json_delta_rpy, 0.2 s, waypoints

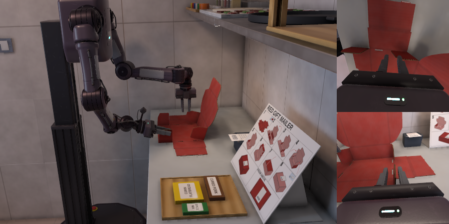R 391 -60 60, 96 3 -26, 3 -100 0, 28. L 502 185 89, 1 0 -100, 100 3 1, 25. Base. Camera 347 -1557 680, 3 94 -33, 100 -4 -3

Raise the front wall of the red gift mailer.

{"right": {"position": {"x": 0.0, "y": 0.4, "z": 0.0}}, "left": {"position": {"x": -1.3, "y": -0.1, "z": -2.2}, "rotation": {"roll": 0.0, "pitch": 0.3, "yaw": -0.2}}, "base": {"forward": 0.0, "left": 0.2, "turn_left": 0.0}}
